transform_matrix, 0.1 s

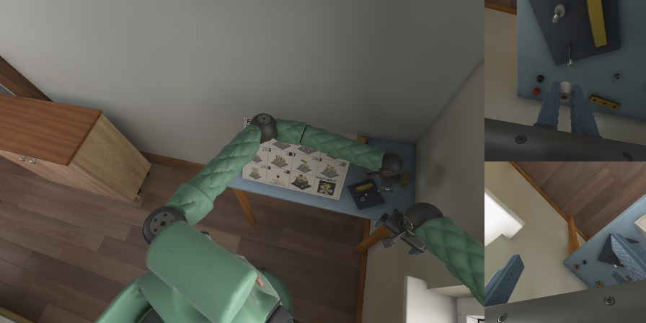R 546 -313 350, 0 0 -100, 11 99 0, 110. L 807 -216 135, 9 -19 -98, 91 41 0, 14. Base. Camera 164 -168 1296, 27 41 -87, 65 -75 -15
right matrix: -0.994 0.111 -0.002 0.546 0.111 0.994 -0.002 -0.313 0.002 -0.002 -1.000 0.350; gripper: 0.110
left matrix: -0.399 0.913 0.087 0.807 0.893 0.408 -0.190 -0.216 -0.209 0.002 -0.978 0.135; gripper: 0.014
base: 0.000 0.000 0.000

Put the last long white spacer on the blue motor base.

right matrix: -0.994 0.111 -0.003 0.547 0.111 0.994 -0.002 -0.313 0.003 -0.003 -1.000 0.350
left matrix: -0.399 0.913 0.086 0.802 0.893 0.409 -0.190 -0.203 -0.209 0.001 -0.978 0.131; gripper: 0.010
